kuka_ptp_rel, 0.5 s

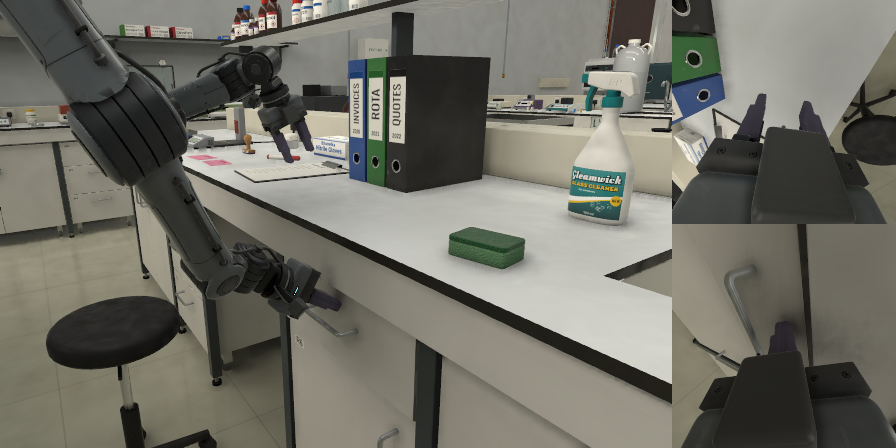R joints 32 16 -104 57 35 -30 -18, 505 -51 102, 81 22 -54, 53 14 84, 0. L joints 7 2 0 110 -33 -97 -42, 514 230 362, 37 10 -92, -89 -24 -38, 49. Torso joints 555. Base. Camera 265 -859 505, 29 92 -28, 95 -30 -2

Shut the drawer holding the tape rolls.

R: PTP_REL {A1 0.29, A2 -0.74, A3 0.54, A4 -1.51, A5 -1.05, A6 0.69, A7 0.59}
R: GRIP(0.2)
